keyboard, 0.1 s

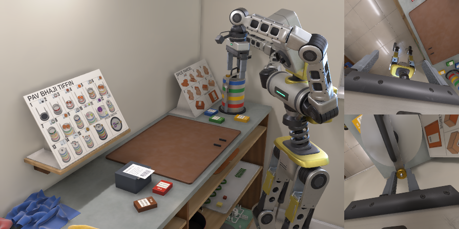R 436 671 2372, 0 100 0, -74 -1 67, 25. L 248 421 1455, 0 100 0, -26 0 97, 110. Base. Camera 928, 0 38 92, 100 0 0

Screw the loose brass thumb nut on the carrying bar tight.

R> d1 e3 x25
